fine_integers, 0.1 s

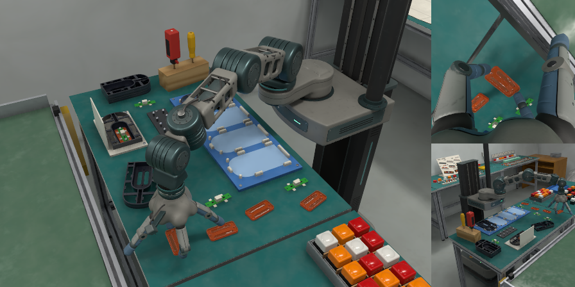R 686 300 850, 0 0 -100, -10 -99 0, 74, tips 0 -46 157, 116 0 145, 0 47 158, -115 0 146. Base. Camera 914 941 1675, -37 -69 -62, -88 47 -1
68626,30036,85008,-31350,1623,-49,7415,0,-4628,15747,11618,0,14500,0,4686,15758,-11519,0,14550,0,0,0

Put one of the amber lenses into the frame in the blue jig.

66473,27019,86906,-31394,289,-45,5959,0,-4431,15634,11654,0,14478,0,4277,15634,-11182,0,14849,-1,0,-5
